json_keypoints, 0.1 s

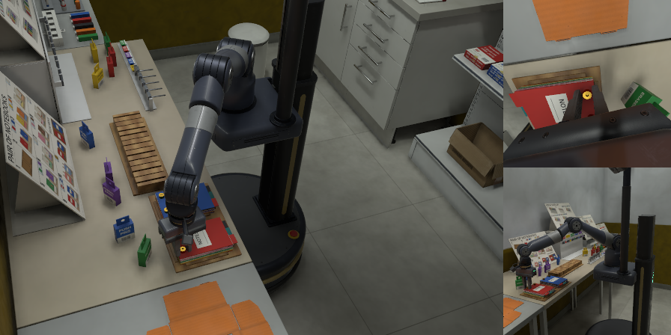R 407 551 45, 0 0 -100, 99 15 0, 22. Base. Camera 652 1420 1182, -32 -66 -68, -92 38 7
{"arm": {"points": [407.2, 551.1, 164.7, 386.5, 548.0, 44.7, 427.6, 554.2, 44.6]}, "base": [0.0, 0.0, 0.000]}

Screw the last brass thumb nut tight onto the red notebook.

{"arm": {"points": [406.9, 551.1, 163.9, 390.3, 537.8, 43.9, 423.0, 563.9, 43.8]}, "base": [-0.1, -0.1, 0.000]}
